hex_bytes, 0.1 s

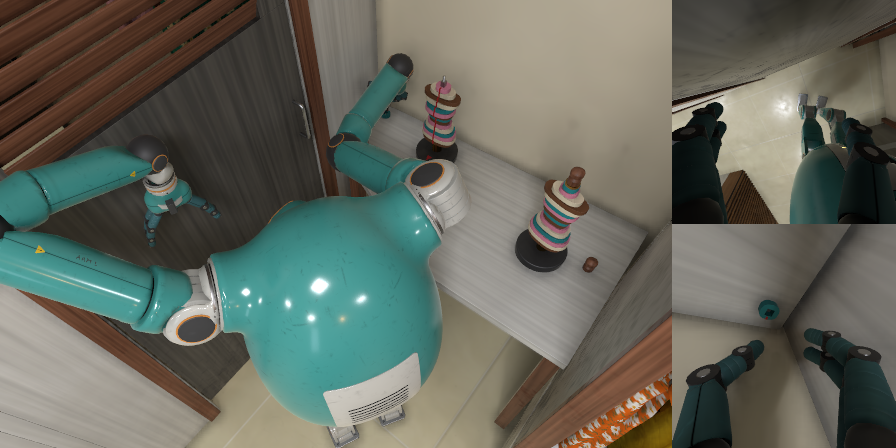R 44 1020 1158, -16 85 51, -96 -26 14, 44, tips 0 -31 145, 12 30 147, -12 30 146. L -425 836 588, -10 100 2, 90 8 42, 126, tips 0 75 145, 12 -74 147, -12 -74 147. Base. Camera 1113, -9 82 56, 99 10 0

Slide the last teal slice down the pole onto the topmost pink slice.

8167D68847E77CC75FA78800800800800800800800800800800800800800800800000800800800800800800800800800800800800
